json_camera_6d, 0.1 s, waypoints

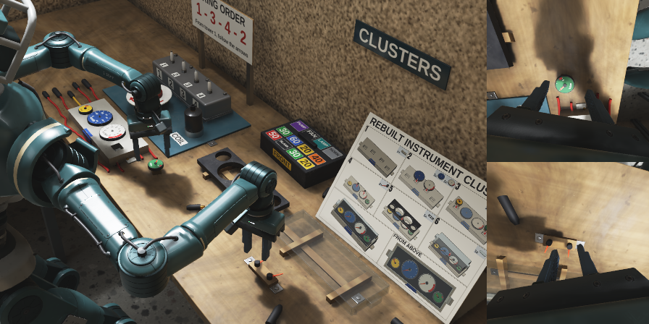R 30 199 1350, 0 79 62, -85 -32 41, 35. L -248 -23 1642, -1 80 60, -96 16 -22, 69. Base. Camera 1049, 0 -79 -61
{"right": {"position": [0.030, 0.199, 1.350], "rotation": [-0.519, 0.525, -0.674, -0.855, -0.322, 0.408], "gripper": 0.035}, "left": {"position": [-0.248, -0.023, 1.642], "rotation": [0.269, 0.583, -0.767, -0.963, 0.157, -0.218], "gripper": 0.069}, "base": [0.000, 0.000, 0.000]}

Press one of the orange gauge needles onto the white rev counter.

{"right": {"position": [0.031, 0.201, 1.351], "rotation": [-0.521, 0.525, -0.673, -0.853, -0.320, 0.412], "gripper": 0.035}, "left": {"position": [-0.248, -0.023, 1.642], "rotation": [0.269, 0.583, -0.767, -0.963, 0.157, -0.218], "gripper": 0.069}, "base": [0.000, 0.000, 0.000]}
